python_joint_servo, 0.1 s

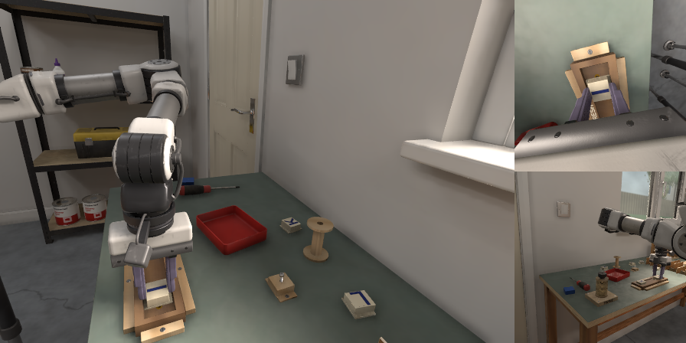R joints -11 100 101 119 86 78 -16, 534 -298 837, 0 5 -100, -100 0 0, 33. Torso joints 613. Base. Camera 527 -677 1170, 40 85 -34, 91 -41 5
arm.servo_j([-0.199, 1.738, 1.764, 2.069, 1.496, 1.370, -0.275])
arm.gripper.move(0.033)
torso.move(0.613)
base.move(0.000, 0.000, 0.000)

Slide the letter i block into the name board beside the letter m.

arm.servo_j([-0.327, 1.756, 1.766, 2.174, 1.510, 1.354, -0.252])
arm.gripper.move(0.000)
